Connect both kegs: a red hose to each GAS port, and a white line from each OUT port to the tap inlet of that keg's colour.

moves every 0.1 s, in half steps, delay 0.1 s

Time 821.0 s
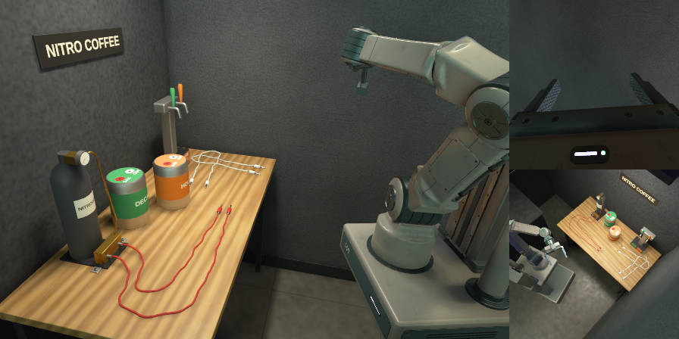C527 R591533491549521585413519546110e594529360

hold
B500500501
B500500505
B500500512
B500500519
B500500524
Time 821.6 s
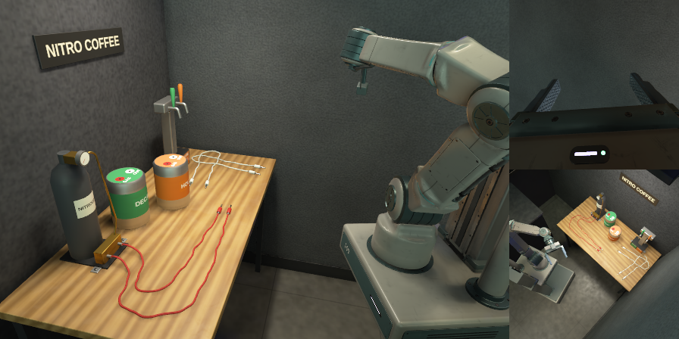C527 R590533490548521585412519544110e595529359

B500500529
B500500534
B500500539
B500500544
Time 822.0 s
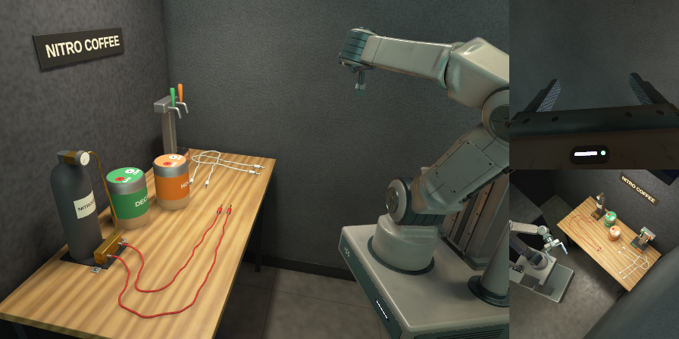C527 R584533488541521589409519537110e600529357

R498500500 B500500549
B500500554
B500500558
B500500562
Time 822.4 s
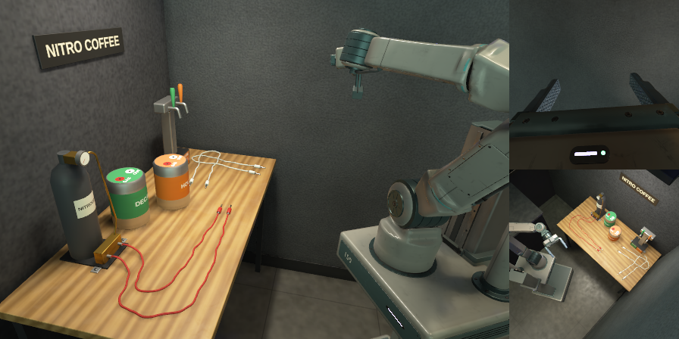C527 R574533482528521594405519524110e609529355

B500500566
B500500570
B500500573
B500500577
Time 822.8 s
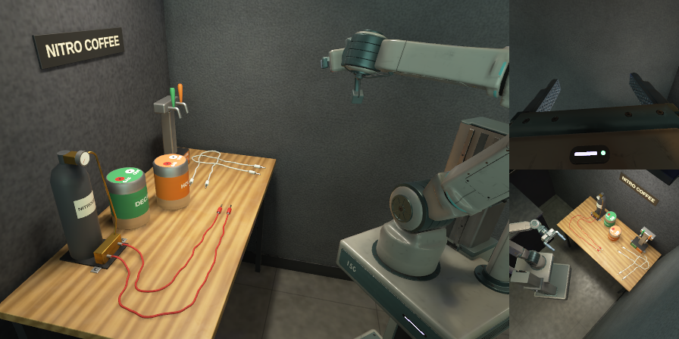C527 R563533472509521597402519505110e621529355

B500500580
B500500582
B500500584
B500500586
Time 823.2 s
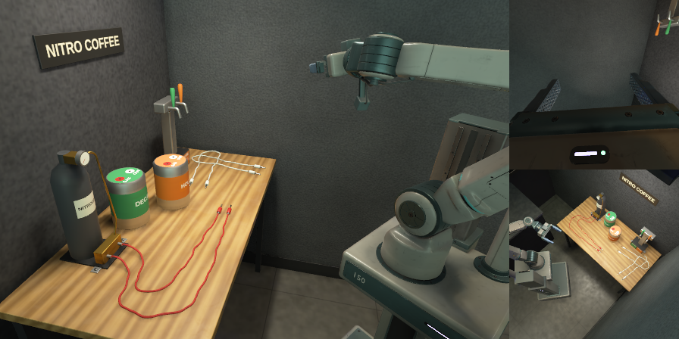C527 R553533458487521597403519483110e636529357

B500500588
B500500589
R500500500 B500500589
B500500589
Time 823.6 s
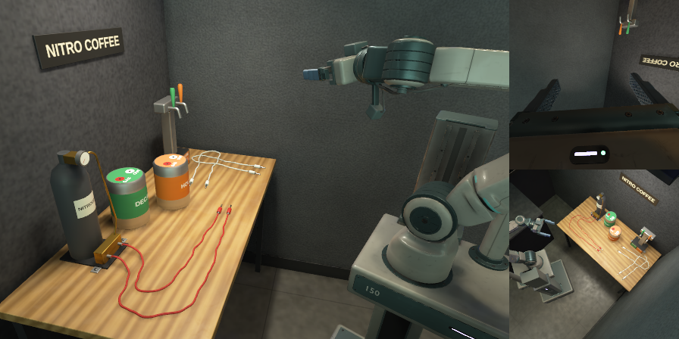C527 R545533440463521590411519459110e652529363

B500500589
B500500589
B500500589
B500500587
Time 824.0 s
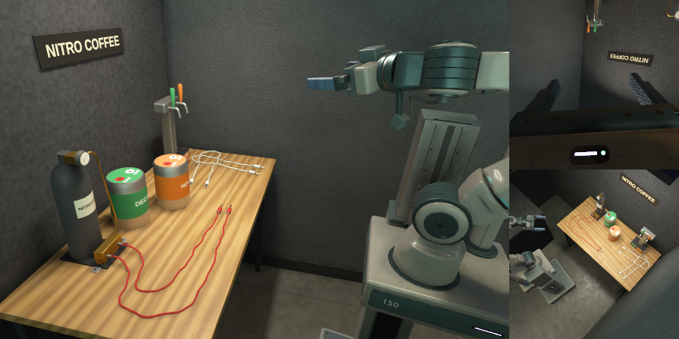C527 R543533420441521578425519437110e665529374

B500500585
B500500583
B500500581
B500500578
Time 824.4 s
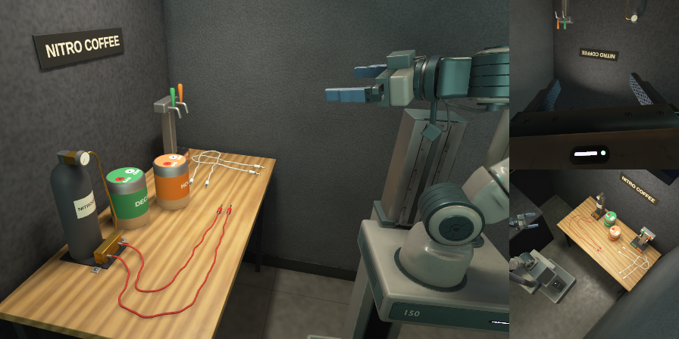C527 R545533401423521560443519420110e675529387

B500500575
B500500572
B500500569
B500500564
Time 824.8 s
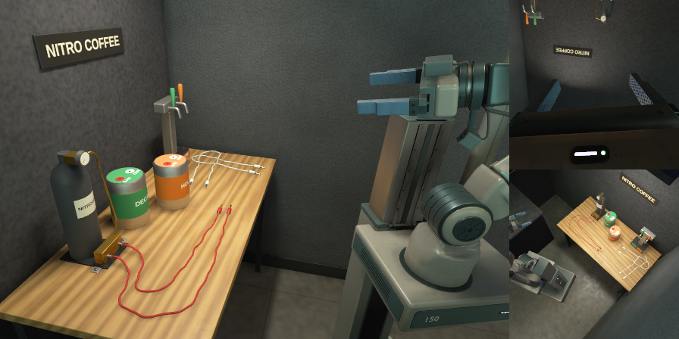C527 R551533385412521542462519410110e681529400

B500500560
B500500555
B500500551
B500500546
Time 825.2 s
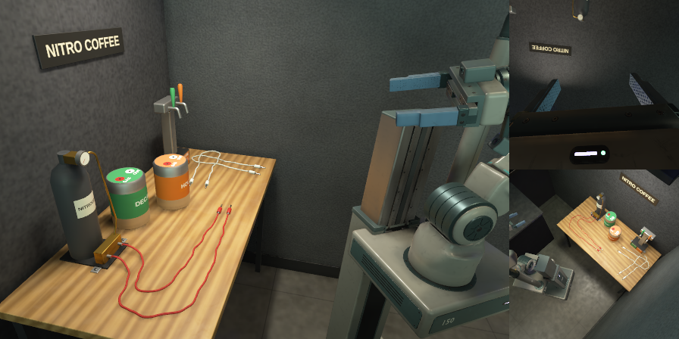C527 R558533374405521525479519404110e684529411

B500500541
B500500535
B500500530
B500500525
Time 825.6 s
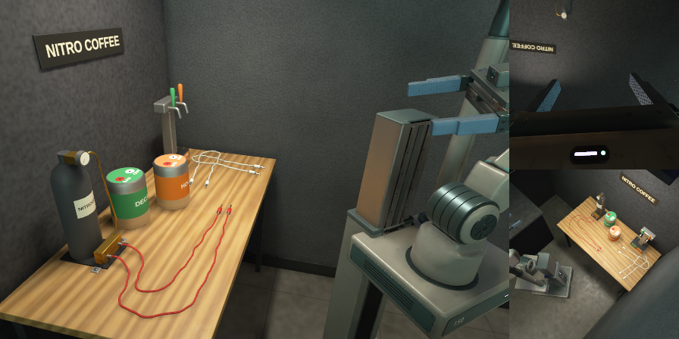C527 R564533366403521513491519402110e684529420

B500500520
R498500502 B500500514
B500500508
B499500502
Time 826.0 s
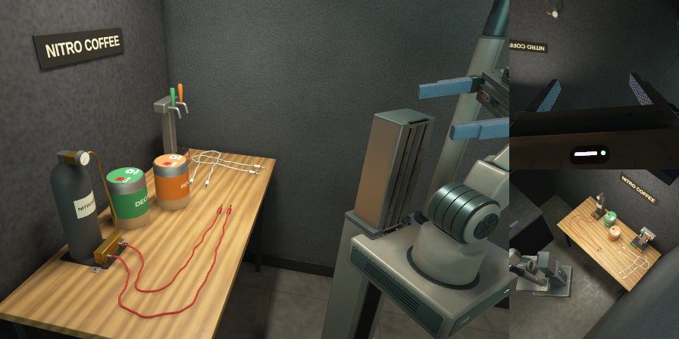C527 R568533363402521507497519402110e684529424

B494500494
B486500486
B477501476
B468501468
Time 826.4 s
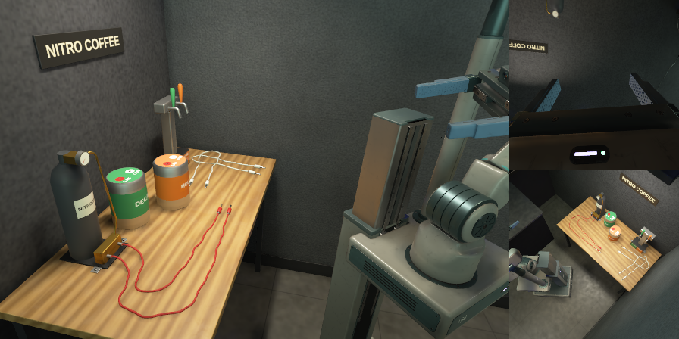C527 R566533366403521508496519402110e683529425

B459501462
B452502457
B446503449
R498500502 B440503443
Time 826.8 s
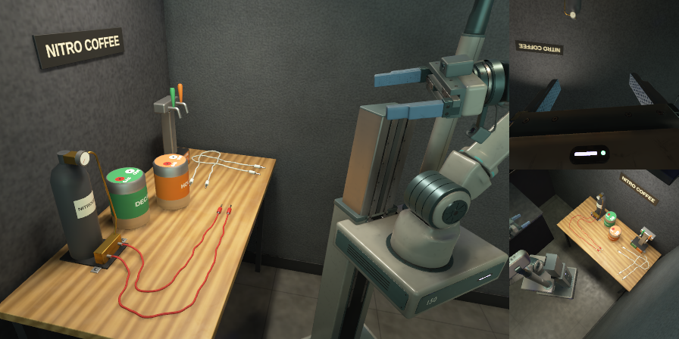C527 R553533386404521518485519403110e675529433

B435503441
B432504438
B430504435
B429505434
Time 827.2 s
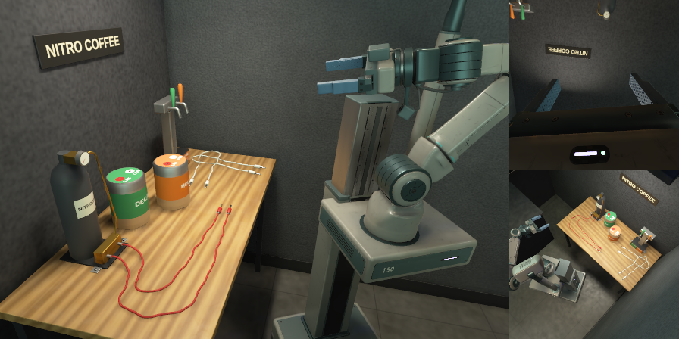C527 R536533423409521535469519407110e665529447

B429505435
B430505436
B433504440
B436504443
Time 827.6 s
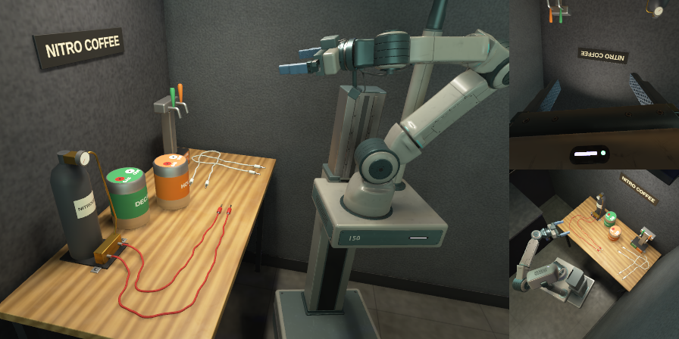C527 R525533467417521552451519415110e656529465

B441503446
B446503451
B453502458
B461502464
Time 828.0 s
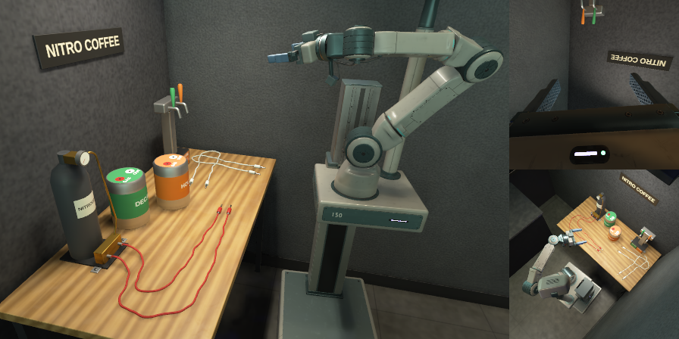C527 R523533505427521565438519424110e652529481

B469502472
R501500496 B477501479
R501500496 B486501490
hold
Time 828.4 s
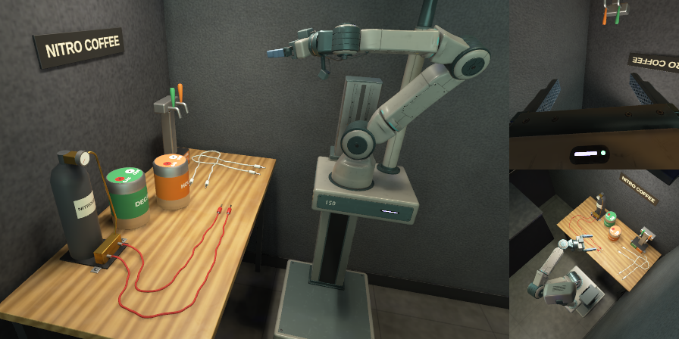C527 R525533526433521572431519430110e651529490

hold
hold
hold
hold
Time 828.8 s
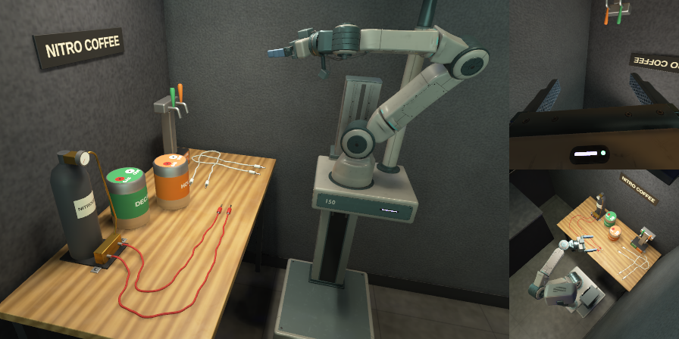C527 R525533527434521572431519430110e651529491

hold
hold
hold
hold
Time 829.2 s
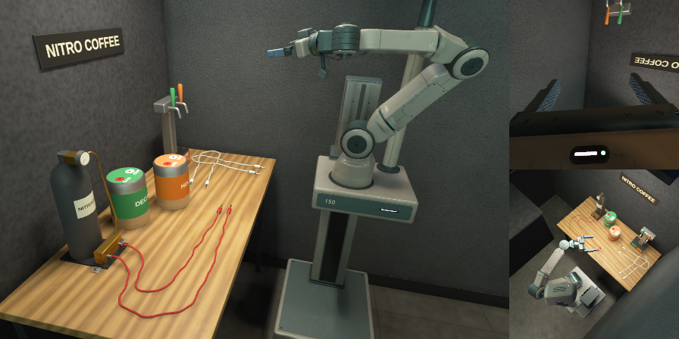C527 R525533527434521572430519431110e651529491

hold
B500500500
R496498501
R489496507504496497500
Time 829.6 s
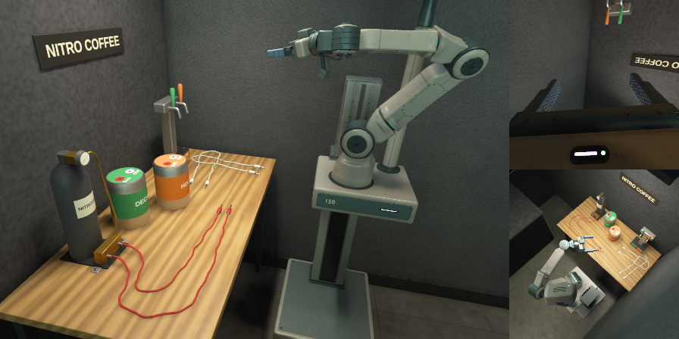C527 R525533527434521572430519431110e651529491

R478494513507494493500
R465492520511490489500e477484503
R455490524516488488500e470480500
R446490531518484484500e465476506
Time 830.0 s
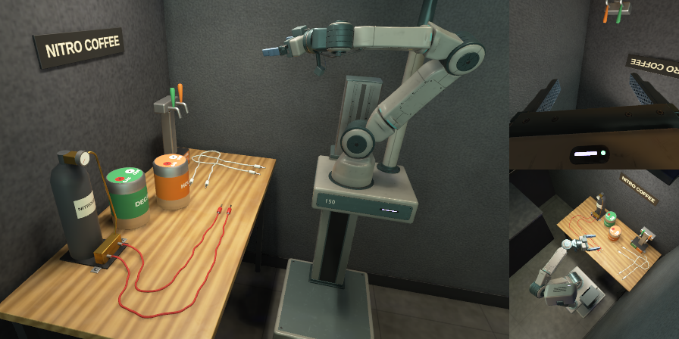C527 R519532530431520570436527428110e648527492

R436492540523480481500e456472513
R429494549527478477500e449468518
R423498553532476474500e443466521
R420504558536472470500e436466524
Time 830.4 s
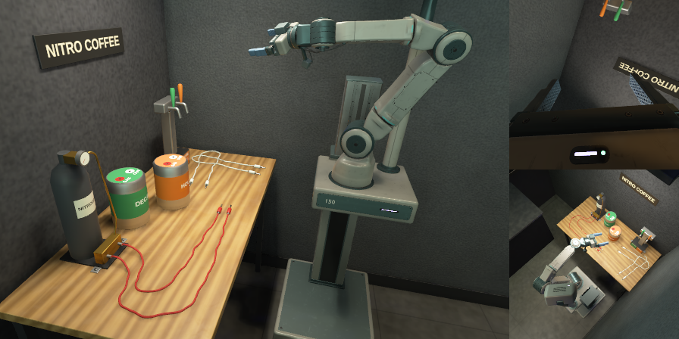C527 R506530539425520563452549427110e639521495

R417512564541468467500e430468527
R417522566547466464500e425468533
R417534566553462460500e419470538
R418546560556458459500e416474544
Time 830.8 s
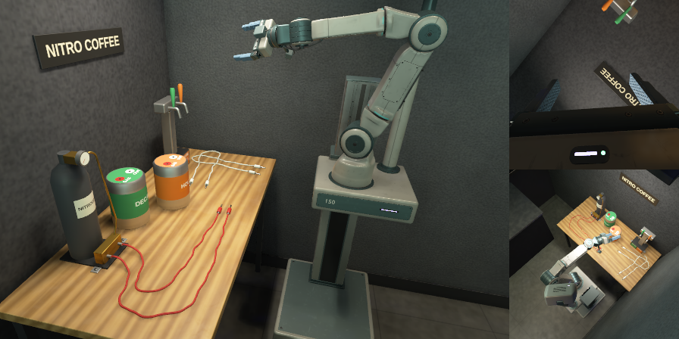C527 R488534553417523551485578440110e624514501

R422556555560456457500e415478548
R428564545564452456500e415484550
R435572538564450456500e417490550
R439578533564448460500
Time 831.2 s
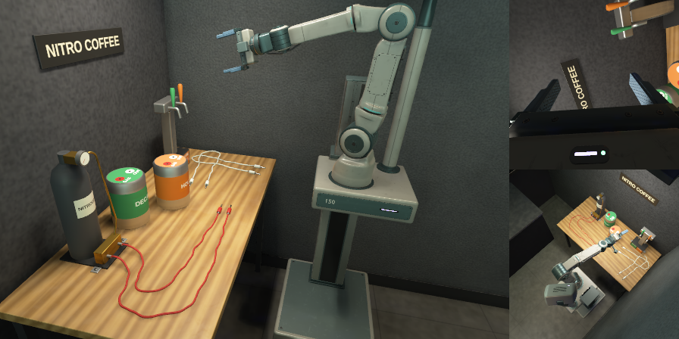C527 R472546564411532533528595482110e606509511

R444584527565444462500
R451592522565440464500
R459600521563436466500
R469606520562434470500
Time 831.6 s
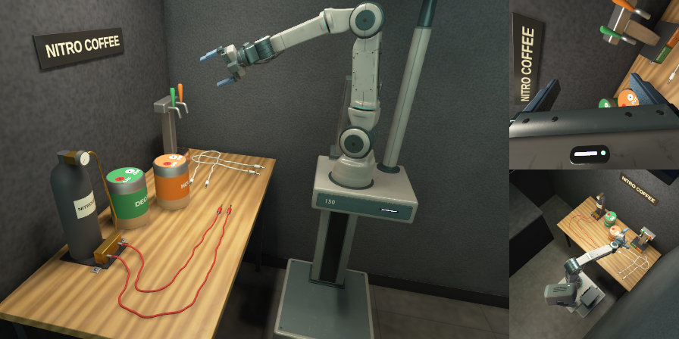C527 R460565569412546514547578542110e589509523

R479610520558432471500
R490612517554430475500
R498616516549428478500
R508616515545428482500
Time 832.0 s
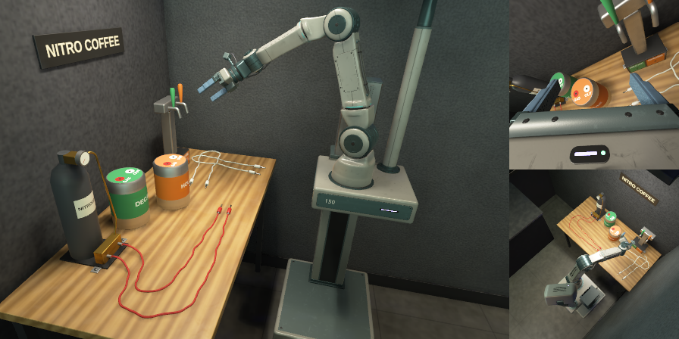C527 R456589573422562493525542587110e572513535

R517612512540428485500
R523606509536428486500
R529602510532430490500
R531598508525432493500
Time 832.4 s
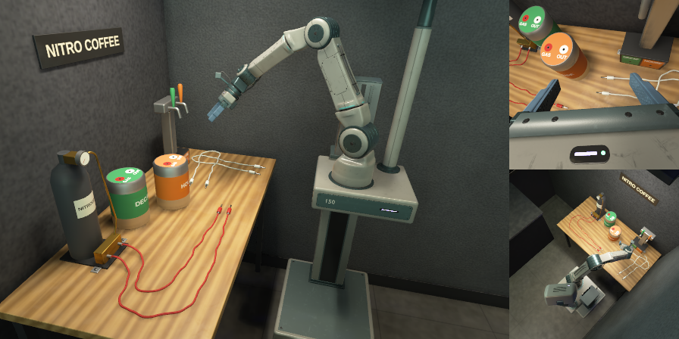C527 R460612575438574474477515596110e559521547

R535590507519436494500
R538582505515440496500e463542540
R538574503512444498500e466540532
R538568503510448499500e470538528
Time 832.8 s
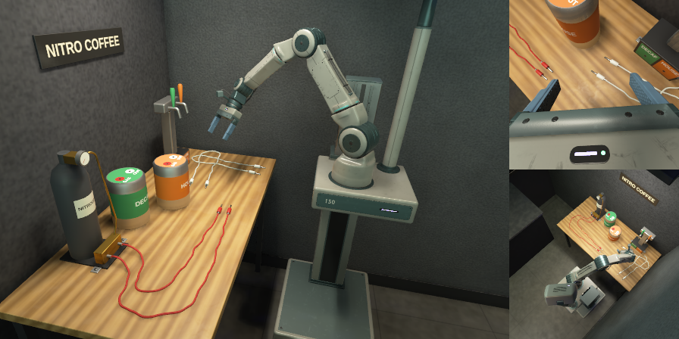C527 R468631577456580460436504577110e551530557

R536560503506454501500e474534527
R534550502504460501500
R530542502502466500500
R524534501500472502500
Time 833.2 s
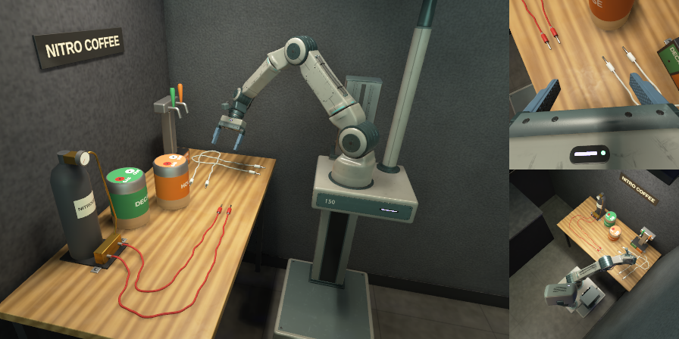C527 R475643577471582451415501552110e545538563

R520526501500478502500
R516518500500484500500
R508510499500490500500e492508499
hold
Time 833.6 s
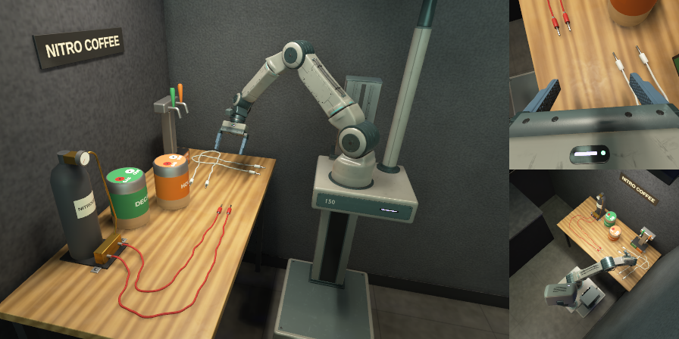C527 R479648577478582447408500539110e544542567

hold
hold
hold
R479506505500500500482
R456512511500500500463
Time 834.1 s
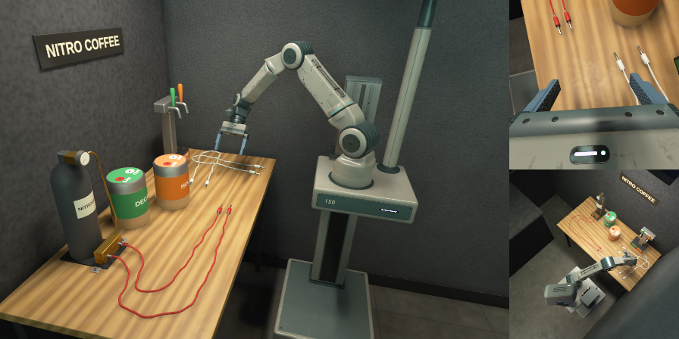C527 R479649577478582447408500538108e542543567

R433520516
R421522518500500500482
R413524519
R406526522500502500481
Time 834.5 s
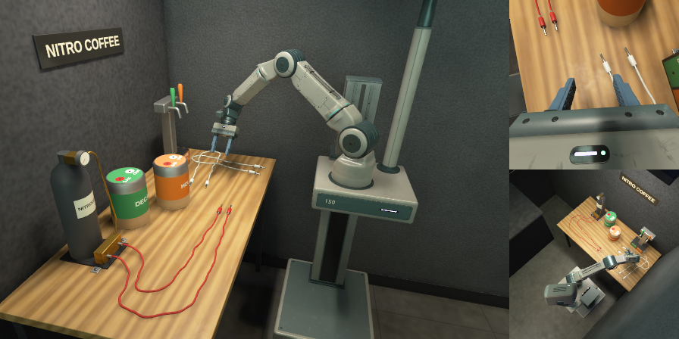C527 R467652580479582447407500538055e535552568

R407530518
R411534515
R425540507
R439544500
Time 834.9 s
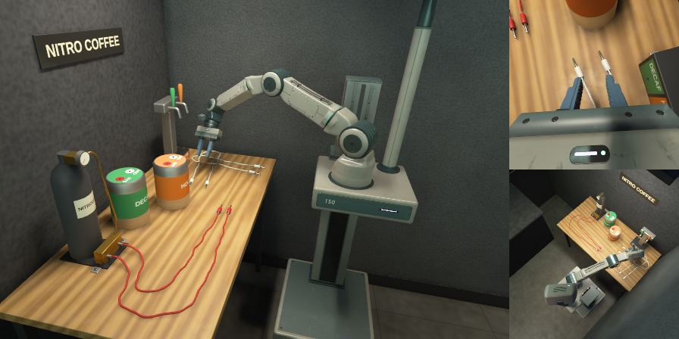C527 R447658584479582447407501538036e525572570

R461542493
R481536490
R493520493
R499506496
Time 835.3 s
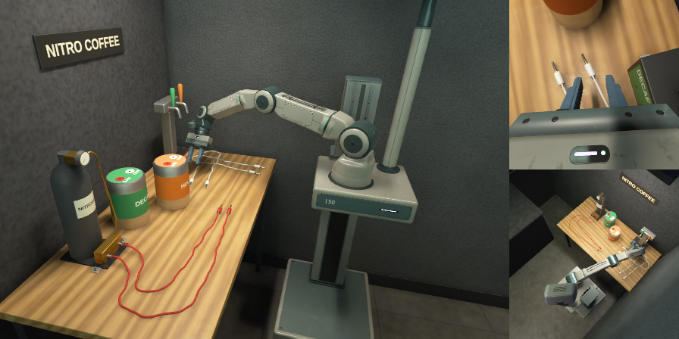C527 R438667583479582447407501538036e519587570

hold
hold
R499518490
R499540480500498500500
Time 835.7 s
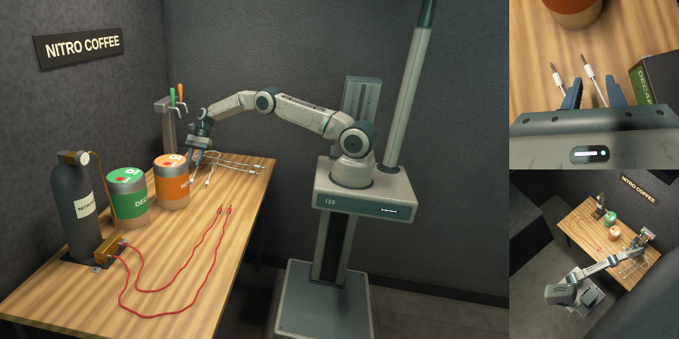C527 R438668583478582447408501538036e519587570

R498554471
R498558471500498500500
R499552474
R501544478
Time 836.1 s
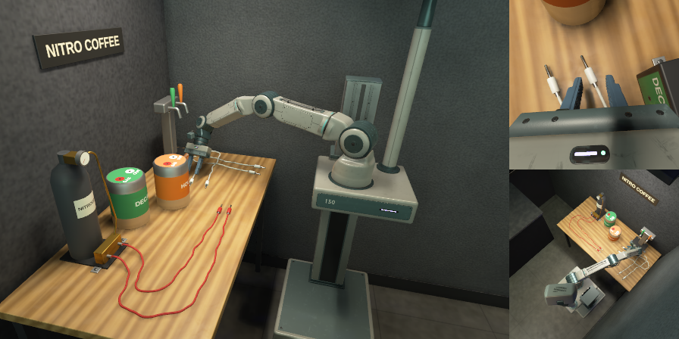C527 R437678578479582446407501537036e518591568

R500528484
R499520490
R499510494
hold
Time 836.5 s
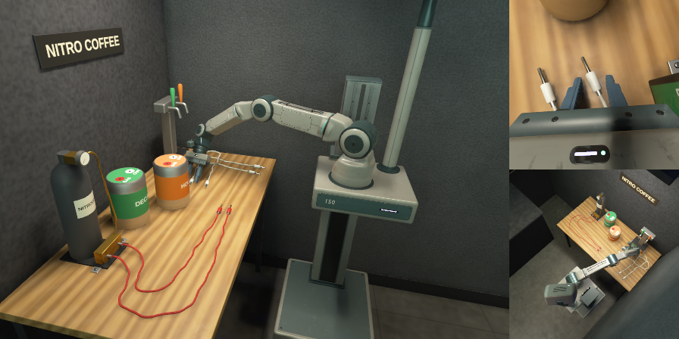C527 R437685574479582446407500537036e517594567

R501506496500500500464
hold
R498506498
hold
